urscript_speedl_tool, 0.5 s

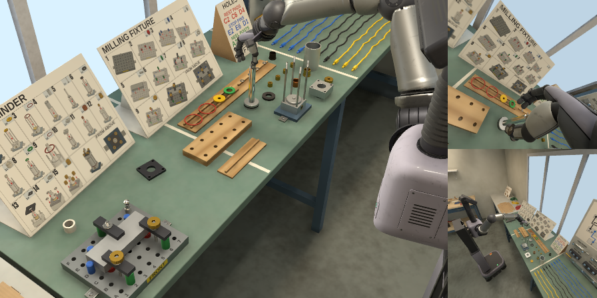R 62 748 1263, 0 100 0, -59 0 81, 40, tips 12 13 104, 20 65 105, 6 66 105, -8 34 56. Base. Camera 1819, 0 65 76, 100 1 0

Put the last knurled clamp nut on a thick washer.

speedl(in_tool([-0.001, -0.001, 0.000, 0.00, 0.01, 0.00]), a=5)
rq_move(129)
set_thumb([0.000, 0.000, 0.000])
set_index([0.000, 0.000, 0.000])
set_middle([0.000, 0.000, 0.000])
set_ring([0.000, 0.000, 0.000])
set_base([-0.080, -0.188, -0.453])
